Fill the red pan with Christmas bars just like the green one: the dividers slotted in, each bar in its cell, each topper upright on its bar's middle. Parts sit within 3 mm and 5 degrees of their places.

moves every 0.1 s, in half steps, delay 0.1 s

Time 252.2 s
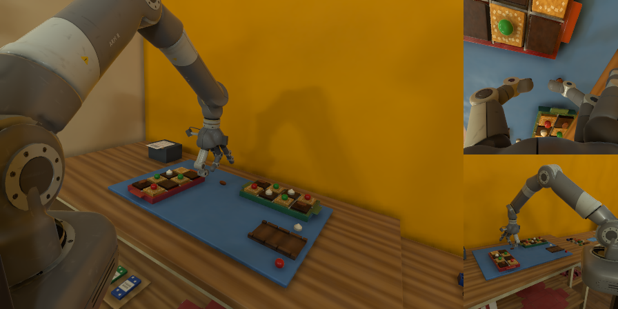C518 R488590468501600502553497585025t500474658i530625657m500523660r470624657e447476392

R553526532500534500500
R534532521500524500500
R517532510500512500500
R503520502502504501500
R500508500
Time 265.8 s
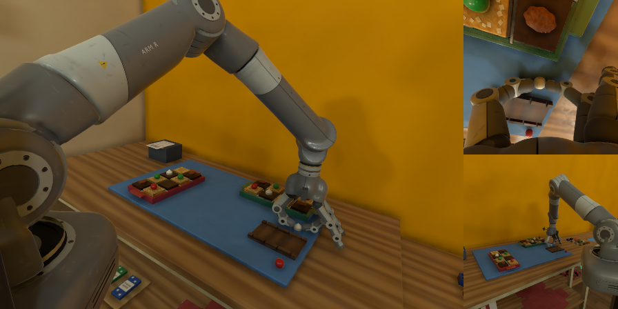C518 R555601407502600500593498464018t500476658i530617664m500518660r470612667e475476382

R452440521500496500500
R425450531500496500500
R400468543499494502500
R389484546497492501500
R388494547498492499500t500502499i500499500m500497499r500499501
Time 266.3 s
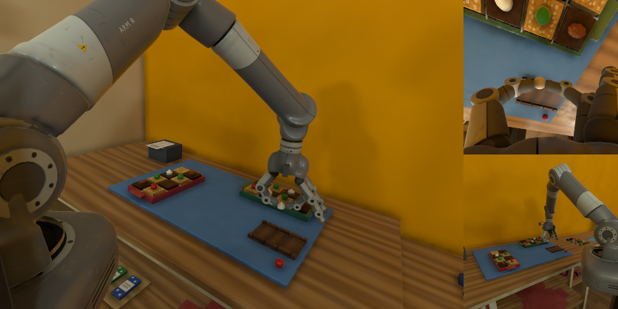C518 R536589415502600500595498469018t500476658i530617664m500518660r470612667e457465380

R387498546499492502500
R387500546501490503500i500498501e430486502
R388500547502490501500i500495503e431490500
R387500549500492500500e437490497
R388500547499492502500e440492496
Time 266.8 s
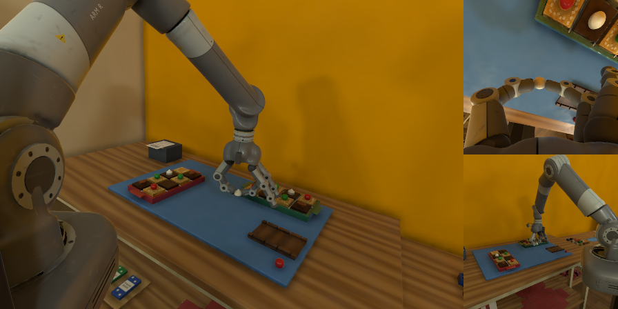C518 R504588428502600501597498477018t500476658i530613666m500518660r470611668e438460380

R388500547499490502500
R388500547499490502500
R387500546499492502500
R388502547500492500500
R392504545502492501500
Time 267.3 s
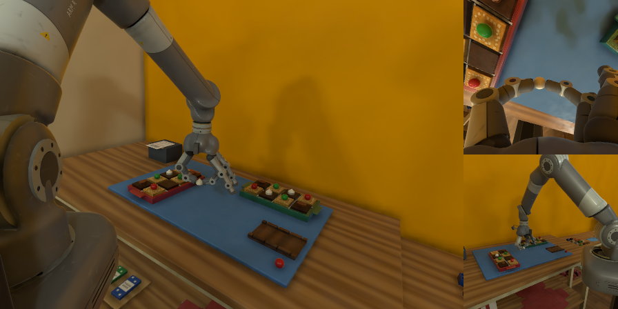C518 R473588442502600500599498485018t500476658i530611667m500518660r470611668e421460379

R402506539
R420510533501496503500
R448518523
R473522512500498500500
R490514506
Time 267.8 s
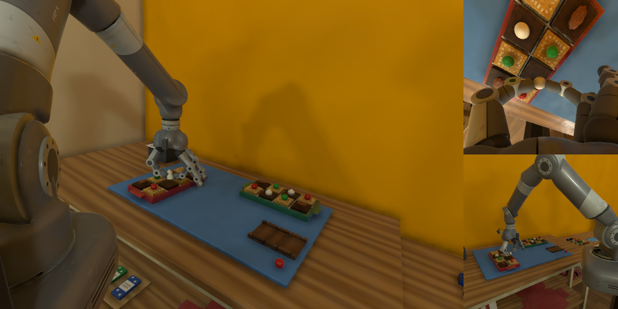C518 R451592451501600500599499489018t500476658i530611667m500517660r470611668e413464381

R497506501
hold
hold
hold
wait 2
R502506501
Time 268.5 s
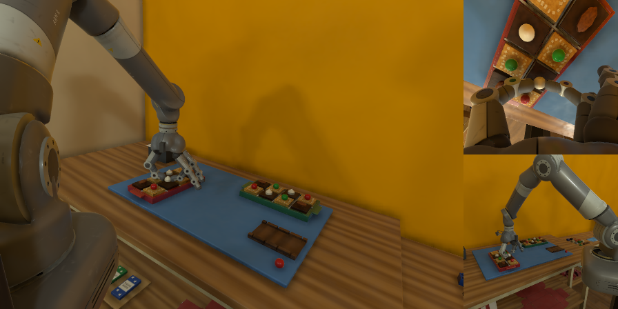C518 R450593451501600500599499490018t500476658i530611667m500517660r470611668e413464381

R503512502
R502512501
R500508500
R500506500
hold
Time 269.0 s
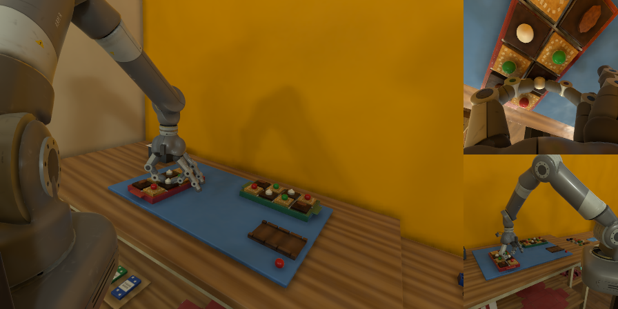C518 R450596451501600500599499490018t500476658i530611667m500517660r470611668e413466383

R500502500
hold
hold
hold
Rt500501500m500499500
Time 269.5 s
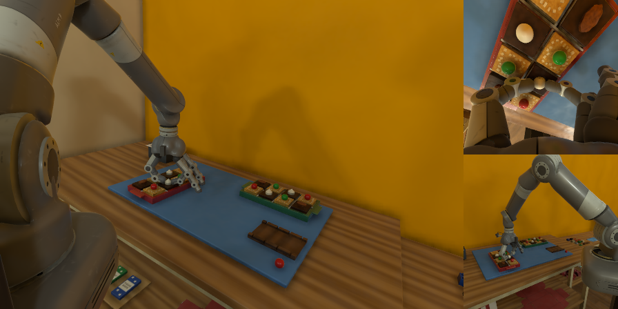C518 R451596451501600500599499490018t500477657i530611667m500518660r470611668e413466383

Rt500500501m500499500
Rt500498500m500501500
Rt500497500m500503500
Rt500495500m500504500
hold
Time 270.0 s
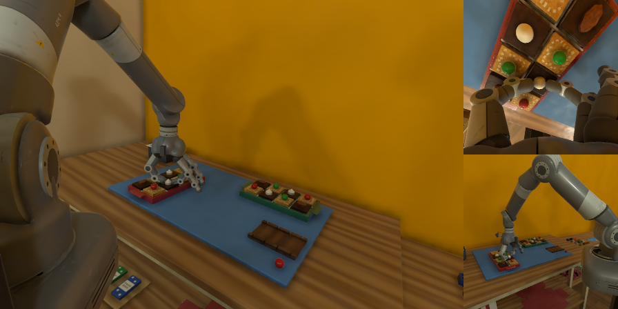C518 R451596451501600500599499490022t500475658i530611667m500520660r470611668e413466383

Rt500497500
hold
hold
Rt500501500
Rm500501500
hold
Rt500501500
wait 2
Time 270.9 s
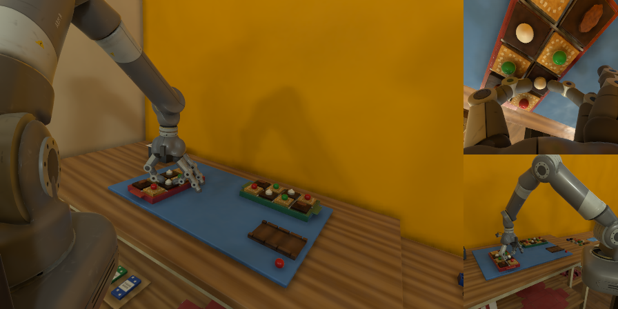C518 R450596451501600500599499490026t500473657i530611667m500522660r470611668e413466383

R504482497t500499500m500501500
R509464491
R531464469500498500500i500506496m500502500r500506496
R554476445498496499500t500500501i500510493m500502500r500510493
R575486428499496497500t500501500i500510493r500511492
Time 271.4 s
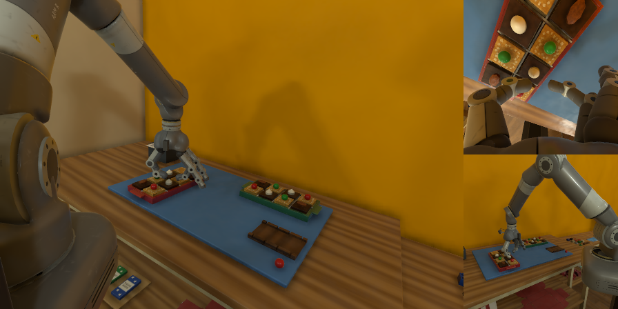C518 R457589444502600500600498491029t500472658i530616664m500524660r470616664e416459377

R585492417501494498500i500508494r500507494
R586496413500492500500i500505496r500504496
R586498413498492499500r500504496
R587500414497492496500i500501499
R587500414499492497500
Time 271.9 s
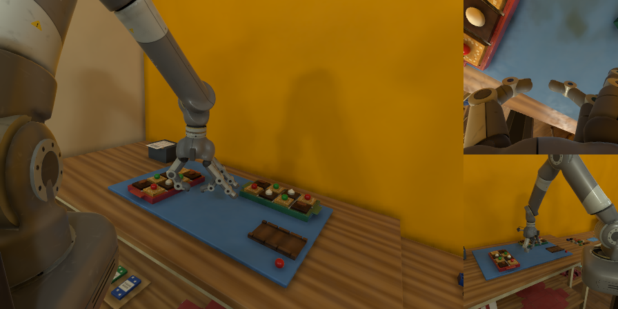C518 R481588421503600501600497499029t500473657i530624658m500525660r470621661e429451369

R587500414499492497500
R587500414499492497500
R585500415499492497500
R587500414497492496500
R587500414497492496500
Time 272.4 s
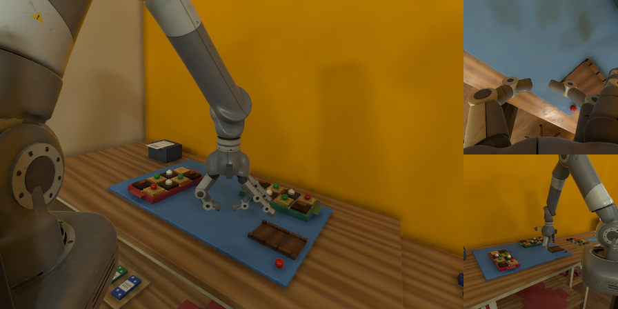C518 R506588396505600501600495507029t500473657i530624657m500525660r470621660e444446362

R586500416499492497500
R586504413498492499500
R585510415498494499500
R572520428499494497500
R557530443
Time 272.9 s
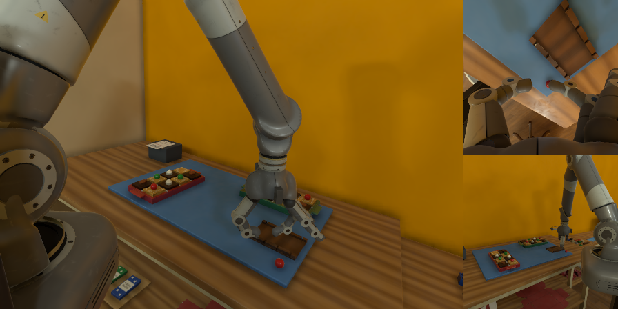C518 R529591373506600501599494515029t500473657i530624657m500525660r470621660e461448357

R535534467501498498500
R515534486
R502522497
R498508499
R499502502
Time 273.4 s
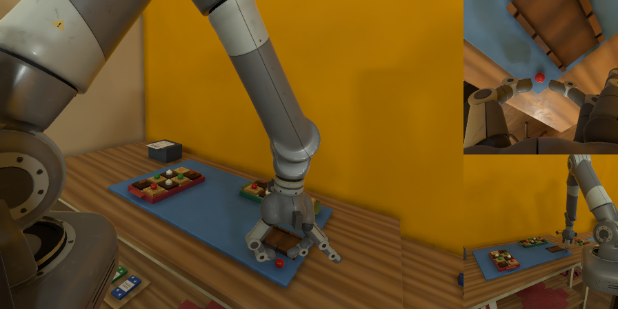C518 R534598368507600501599493516029t500473657i530624657m500525660r470621660e469451358

hold
hold
hold
hold
R502506501
R504514500
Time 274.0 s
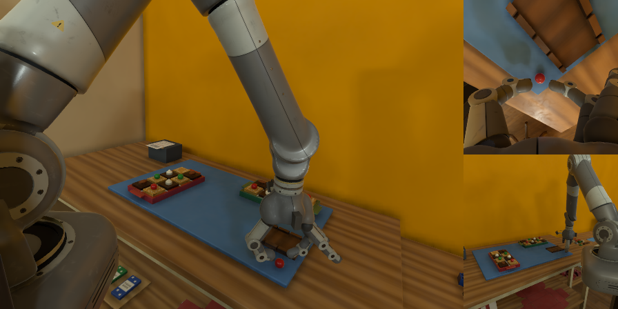C518 R534599369507600501599493515029t500473657i530624657m500525660r470621660e469452358

R504518500
R500516500
R500514500
R500510500
R500506500
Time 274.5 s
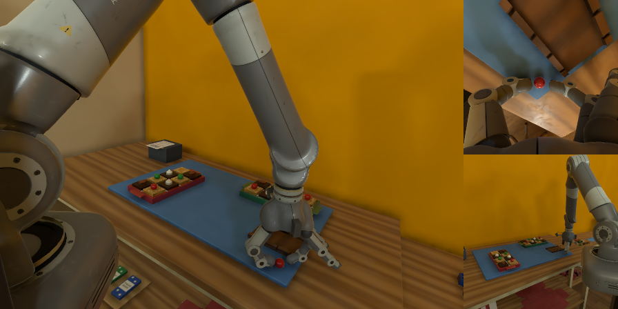C518 R534603369507600501599493515029t500473657i530624657m500525660r470621660e472454360

R500504500
hold
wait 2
Rt500505501m500495500r500504496
hold
Rt500504500m500495500
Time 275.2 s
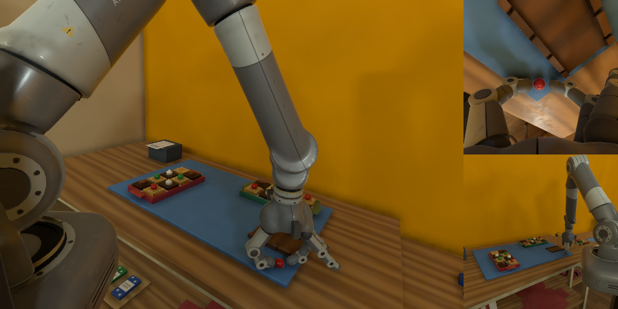C518 R534603369507600501599493515025t500475658i530624657m500523660r470621660e472454360

Rt500503500m500495500r500504496
Rt500503500m500495500
Rt500498500m500499500
Rt500500499i500497502m500498498r500503498
Ri500495504r500500499
Rt500502499i500493506m500496498r500499501
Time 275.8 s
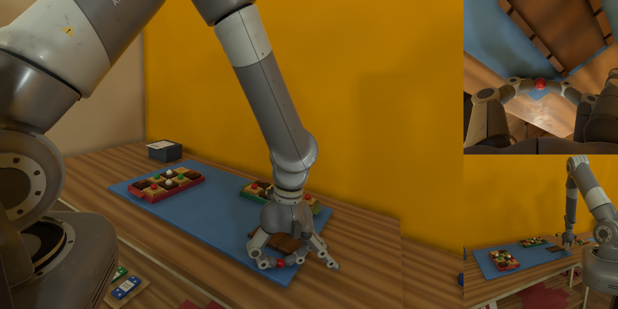C518 R534603369507600501599493515018t500477658i530622659m500518660r470621660e472454360

Ri500493505m500497499r500495504
Ri500492506r500493506
Rr500496503
Ri500496503
R500490500r500501499
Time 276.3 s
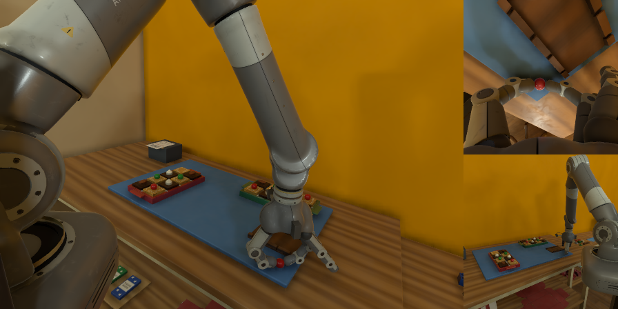C518 R534603369507600501599493515017t500477658i530613666m500517660r470614666e472454360

R500472500
R491454511
R478442531
R461446556
R446462580
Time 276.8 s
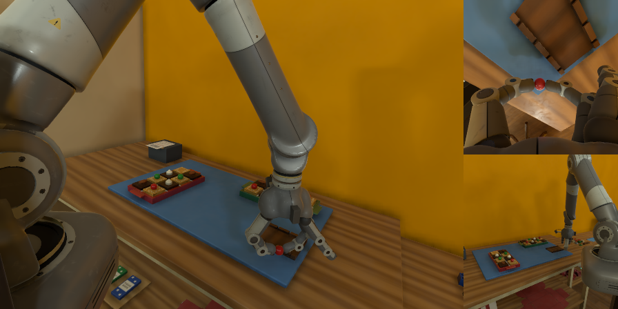C518 R531592373507600502599493515017t500477658i530611668m500517660r470613667e461448358

R436478593
R433490598e442506534
R432496600
R430500600
R432500600
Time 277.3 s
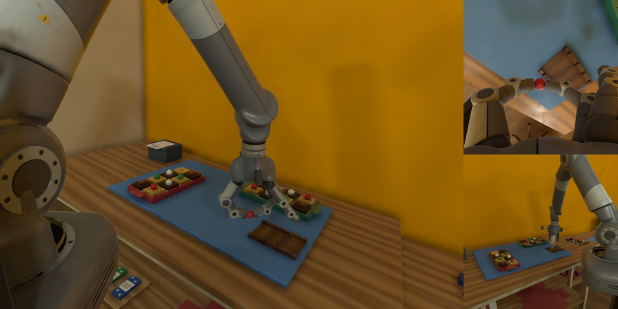C518 R513588400507600501599493515017t500477658i530611668m500517660r470613667e446449366

R432500600
R431500599
R432500600
R433500598
R433502598
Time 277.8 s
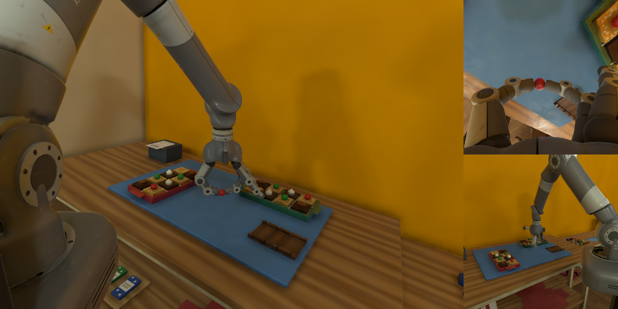C518 R494588428507600501599493515017t500477658i530611668m500517660r470613667e433456376

R432500600
R432500600
R432500600
R432500600
R433500598
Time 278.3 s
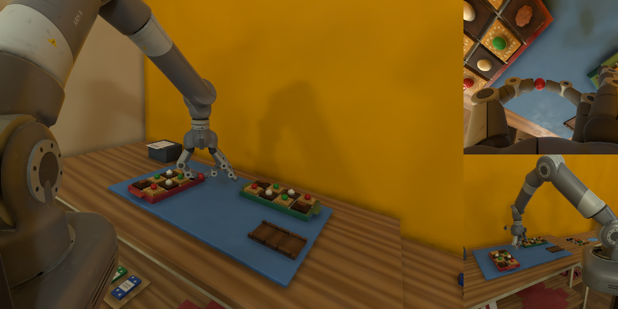C518 R475588456507600501599493515017t500477658i530611668m500517660r470613667e424468386

R432502597
R437506591
R447508578
R460514558
R478520536
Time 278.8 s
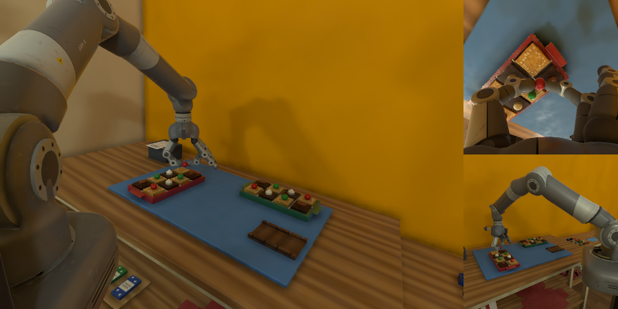C518 R458589480507600501599493515017t500477658i530611668m500517660r470613667e420483396

R491520516
R498510503
R500502500
hold
hold
